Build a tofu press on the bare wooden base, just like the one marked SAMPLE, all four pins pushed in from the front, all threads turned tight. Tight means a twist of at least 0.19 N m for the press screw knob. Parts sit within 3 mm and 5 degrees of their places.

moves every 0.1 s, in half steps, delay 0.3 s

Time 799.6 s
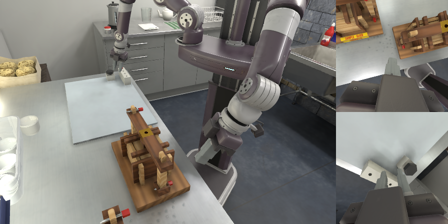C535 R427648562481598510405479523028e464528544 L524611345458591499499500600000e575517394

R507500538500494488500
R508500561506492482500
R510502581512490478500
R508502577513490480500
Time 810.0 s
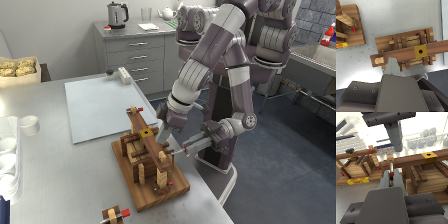C535 R518625369411518457456499590013e555560434 L494617369466594497491500600000e554520407

R481498493 L499524503
R481498493 L499522503
R476498492 L500516504
R469500489
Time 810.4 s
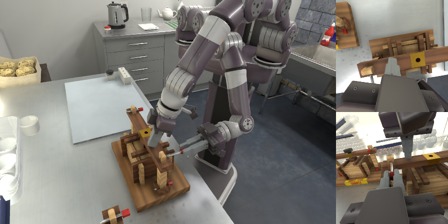C535 R514626367411517458457498590013e553562433 L490624372466594497491500600000e551525408

R463500486
R460498485500502500500
R460498485
R460500485 L506516506
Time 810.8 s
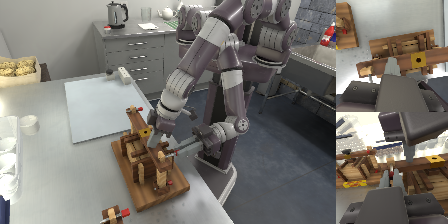C535 R509625364411517457456498590013e549563432 L490624372465594496490501600000e551526408

R467500488
R471500492
hold
R478500495498500501500
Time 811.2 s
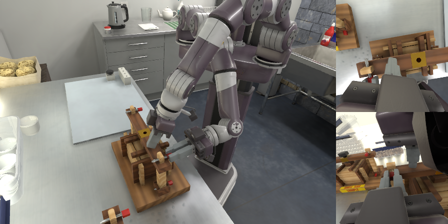C535 R504625361411518458457498590013e545565431 L489624371465593496490501600000e551526408

hold
R481500496
L505514504
R490500499 L505496504
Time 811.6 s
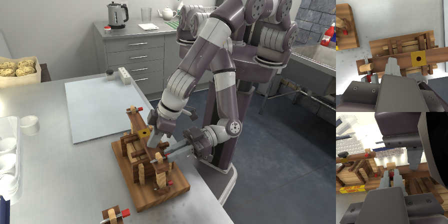C535 R503625361411517457456498590013e545565431 L490624372464593496490501600000e551526408

R499500506 L508472502
R508500509 L519448486500502500500
R515500512500500500515 L539440471501502502540
R512500511 L557448460500504504540
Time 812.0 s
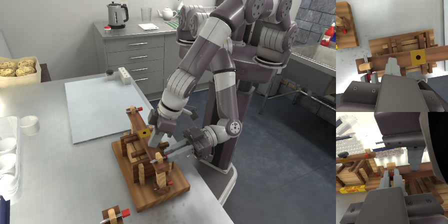C535 R503625361411517457456498590013e545564431 L491621372466594497491500600000e551523408

R509496506 L568462450500506504540
R515496509 L576480443500506504540
R528494515 L576494441500506504540
R543490523 L578498437500506504514
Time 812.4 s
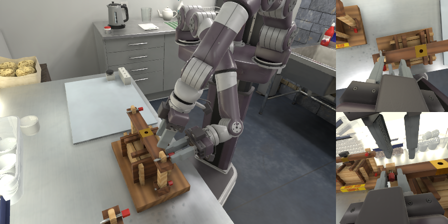C535 R505625363411517457456498590028e547564432 L502611363463593498494500600053e561516405

R552488534502502499534 L576500441499504506500
R540492564501506494500 L563498454498502504500
R520500596501508490500 L544498468498502504500
R493504610501512487500 L521498485
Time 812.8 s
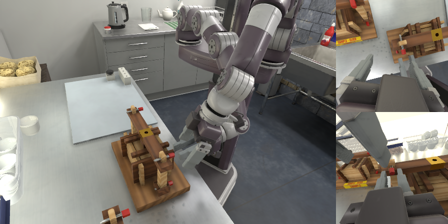C535 R514624367411517458457498590039e553560433 L519611349459591500498499600094e571516397

R473510611503514486500
R461514607503514486500
R454514604503514486500
R450516604503516486500
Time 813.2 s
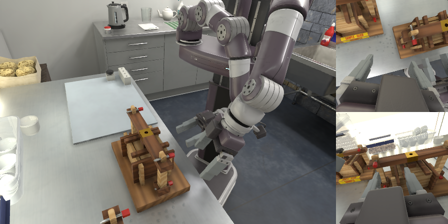C535 R514625388410526464462500593062e556547436 L525610344457590500499500600094e575517394

R446518602503516486500
R442518600503514486500e461482510 Le499500498
R438518597503514486500
R435520592503514486500
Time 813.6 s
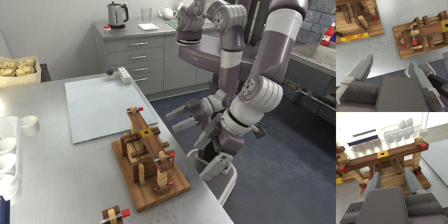C535 R504628410410535473471501596062e552540438 L525611344458591499499500600094e575517394

R433522589503514486500
R429522587503514486500
R427520583501514487500
R423518581500514488500
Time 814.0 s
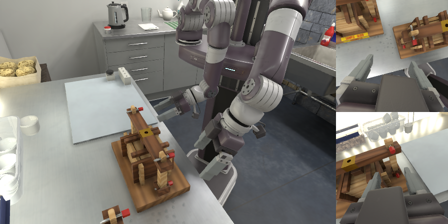C535 R490633429413545482481501598062e541538439 L525611344458591499499500600094e575517394

R418516577501514490500
R416514573501514490500
R415510572499512491500
R415508572497510492500
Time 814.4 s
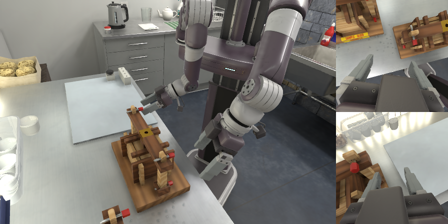C535 R473637446416553491491501600062e521538441 L525611344458591499499500600094e575517394

R416506573496510493500
R420504576494510494500
R422504579494508494500
R427502583492506495500
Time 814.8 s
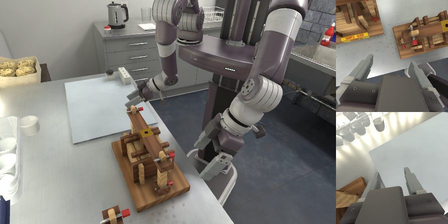C535 R455640461419559498499503600062e495538451 L525611344458591499499500600094e575517394

R433502589492506498500
R441502594492504498500
R447502597491504496500
R454500600492506495500
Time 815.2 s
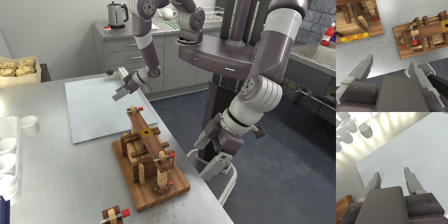C535 R439641478422562498505509599062e474537473 L525611344458591499499500600094e575517394

R460502603493508493500
R464504605494512487500
R467504606497518480500
R469506609499522472500
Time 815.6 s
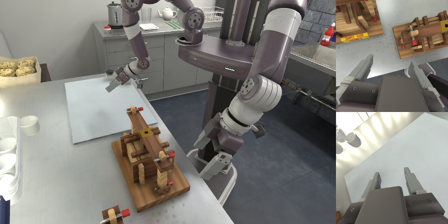C535 R428642499424565497510515598062e464536500 L525610345458591499499500600094e575517394

R473508609500524467500
R477508606498524463500
R480510607496524460500
R483510605492522458500
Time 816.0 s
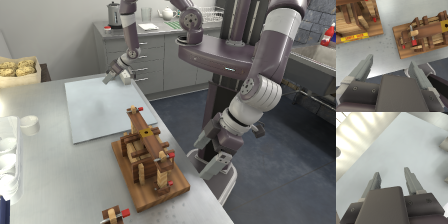C535 R421644522438578506526513596062e463530518 L525610345458591499499500600094e575517394

R485508597491520459500e484506554 Le500502500
R486502572495514470500
R494502539498508485500
R500504523497504492500
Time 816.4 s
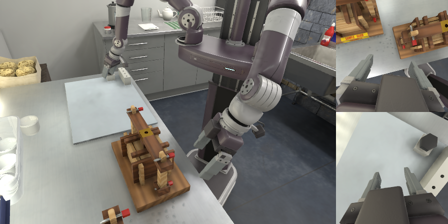C535 R416647544466594510544507589062e462528531 L525610345458591499499500600094e575517394

R504502521496504493500
R502500522496504493500
R499502522497504492500
R498502523497504492500
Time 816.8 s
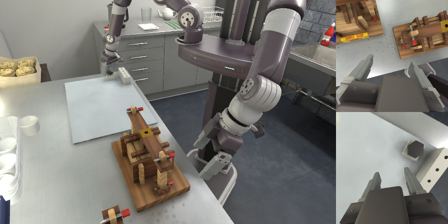C535 R415648551475597509549504587062e460531535 L525611344458591499499500600094e575517394

R498502523497504492500
R499502522497504492500
R497506540494506487500
R492514566491510478500
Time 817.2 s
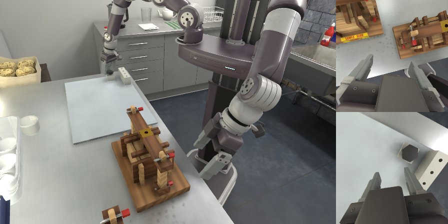C535 R414649556482598507551503586062e460533538 L524610345458591499499500600094e575517394

R491516572490512476500
R493514556491508482500
R497506533496504490500
R500500512
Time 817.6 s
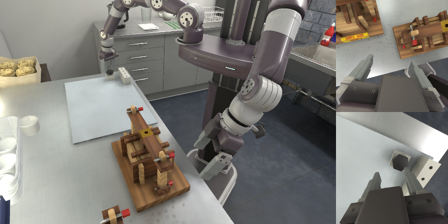C535 R412652568496600502557501582062e459546545 L525610345458591499499500600094e575517394

R503496501
hold
R503498501
hold
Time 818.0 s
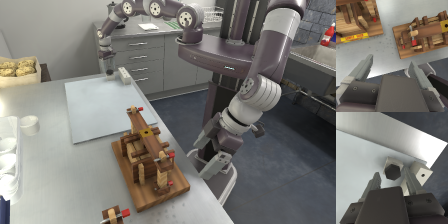C535 R411653572501600500559499581062e459552547 L525611345458591499499500600094e575517394

hold
R506498499
hold
hold
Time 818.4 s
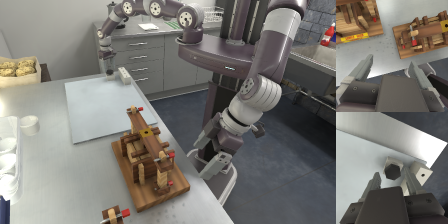C535 R411653572501600500559499581062e459552547 L524610345458591499499500600094e575517394

hold
hold
R503504501
R506512501499502498500
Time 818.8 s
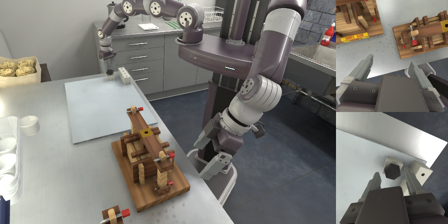C535 R412653572501600500559499581062e459551547 L525611345458591499499500600094e575517394

R506518501
R503522501
R501520502
R503516501
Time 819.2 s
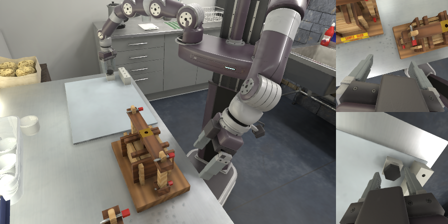C535 R412656572502600500559499580062e459555547 L525611345458591499499500600094e575517394

hold
hold
hold
R503498501498500501460
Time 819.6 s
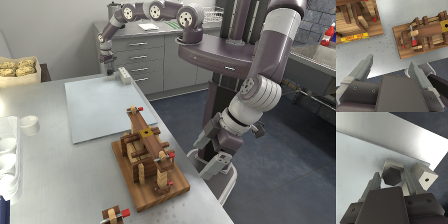C535 R412659572502600500559499580062e460558547 L524610345458591499499500600094e575517394

R503498501498500501460
R503498501500500500460
R503498501501500502490
R502498499501500502490
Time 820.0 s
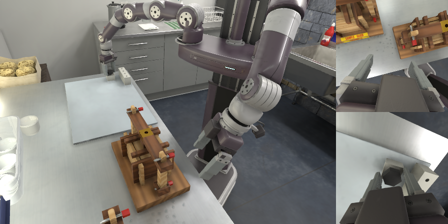C535 R412659572501600499559500580041e460558547 L525611345458591499499500600094e575517394

R502498499500500500490
hold
hold
R503498501
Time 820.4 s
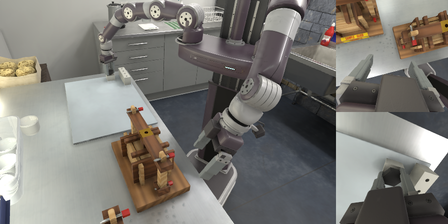C535 R412659572501600500559500580040e460558547 L525611345458591499499500600094e575517394

hold
hold
R503482501
R503464501
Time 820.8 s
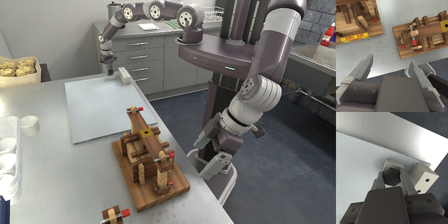C535 R412659572501600499559500580040e460558547 L525611345458591499499500600094e575517394

R503444501
R506430494500496500500
R517422471500480500500
R530426442499462498500
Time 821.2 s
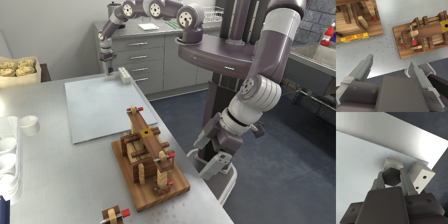C535 R412653572501600500559500580040e460552547 L524610345458591499499500600094e575517394

R537436423499450498500
R540448416499444498500
R540458416499444498500
R540466416499444498500
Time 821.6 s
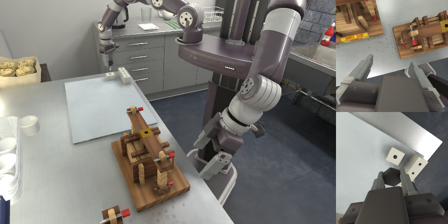C535 R417638562500600500538500592040e461531541 L525611345458591499499500600094e575517394

R540470416499444498500
R540472416500444500500
R541474415498444501500
R541476415497444499500
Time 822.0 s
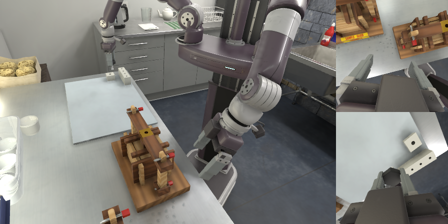C535 R425631544500600501498499600040e465517531 L524611345458591499499500600094e575517394

R541478418499444498500
R541478418499444498500
R540478416499444498500
R540480416497444499500
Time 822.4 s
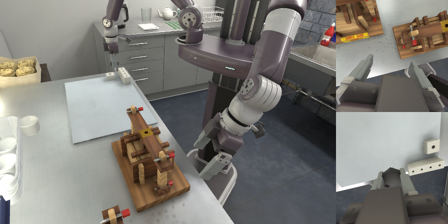C535 R433626526500600500457499591040e469508520 L525611345458591499499500600094e575517394

R541480415497444499500
R540480416498444501500
R540480416500444500500
R540478416499444498500
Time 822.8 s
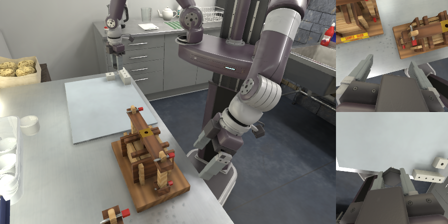C535 R441621508500600500425500566040e474502509 L525611345458591499499500600094e575517394

R540480416497444499500
R541480418497444499500
R541480418499446498500
R538480417499446498500
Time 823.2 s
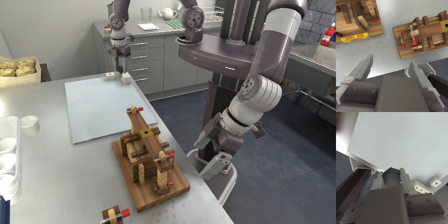C535 R450617490500600500404500529040e480497498 L525611345458591499499500600094e575517394

R538482417497444499500
R538482417497444499500
R540482416497444499500
R538482417498444497500
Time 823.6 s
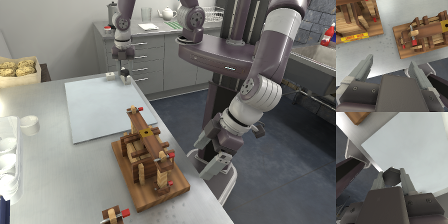C535 R458613473500600500401500489040e487494488 L525611345458591499499500600094e575517394

R538482417498444497500
R538484417497444499500
R536486418497444499500
R535486417497444499500
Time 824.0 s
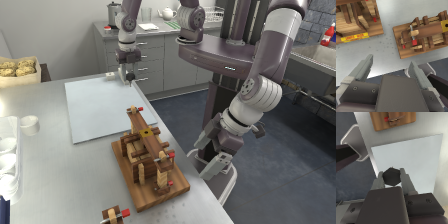C535 R466610455502600500414501449040e493493479 L525611344458591499499500600094e575517394

R535486417499444498500
R534490418499444498500
R530492415497444499500
R528496416497446499500
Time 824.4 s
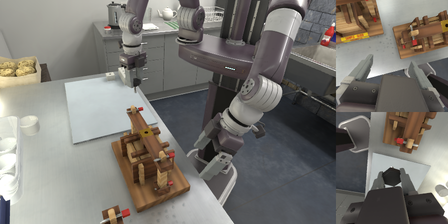C535 R474607438502600500442501419040e499494471 L525611344458591499499500600094e575517394

R525500416498444501500
R523504415498444501500
R520508415498444501500
R515512415497444502500
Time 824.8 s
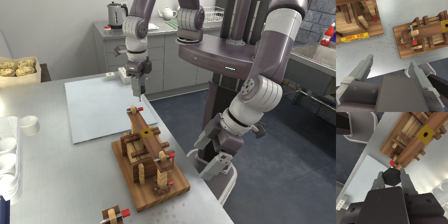C535 R479607420502600500479501402040e502499462 L525611344458591499499500600094e575517394

R514514416497444502500
R513516419497448502500
R510514433497456502500
R506510454498468501500
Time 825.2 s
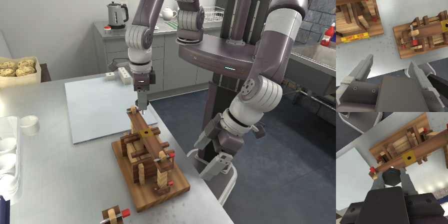C535 R483609401501600501521500402040e504508451 L525611344458591499499500600094e575517394

R504504476498484501500
hold
R501498502
hold
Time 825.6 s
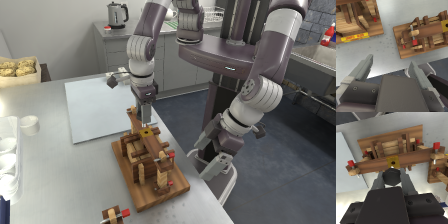C535 R485612390501600500543500410040e505515445 L525611344458591499499500600094e575517394

hold
hold
R498498501
hold
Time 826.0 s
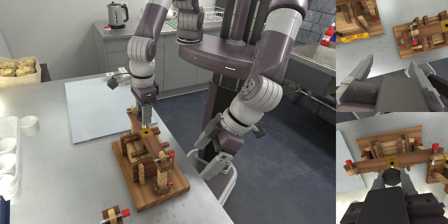C535 R485612390500600500543500410040e505515445 L525611344458591499499500600094e575517394

hold
hold
R502502503e501512502
R504506507
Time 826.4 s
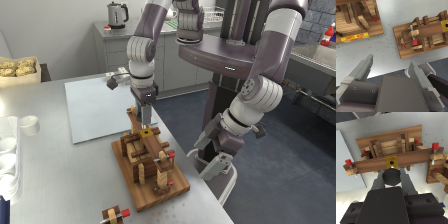C535 R484612390500600500543500410040e505515445 L525611344458591499499500600094e575517394

R508512509
R510514508
R509520506
R505518504
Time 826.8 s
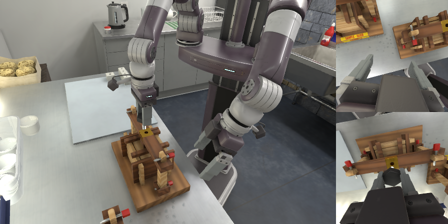C535 R485614390500600500543499410040e505517445 L525610344458591499499500600094e575518395

R501516502
R501510502
R502510503500498500500
R499510503
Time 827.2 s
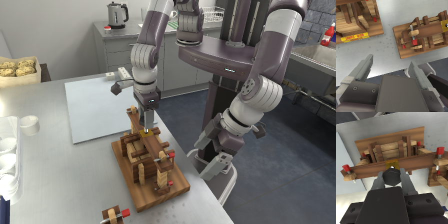C535 R486617391500600500543500410040e505518444 L525610344458591499499500600094e575518395

hold
hold
R500506504
R500504504
